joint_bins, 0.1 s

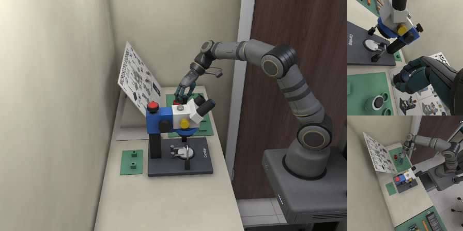R joints 28 29 -28 82 62 76 -111, 469 -268 965, 19 0 -98, 78 61 15, 25, tips 13 21 104, 20 58 105, 5 58 105. Torso joints 463. Base. Camera 559 763 1597, -4 -82 -57, -100 6 -2

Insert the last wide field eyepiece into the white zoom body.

127 107 129 145 126 131 119 32 128 128 128 128 128 128 128 128 128 128 128 128 128
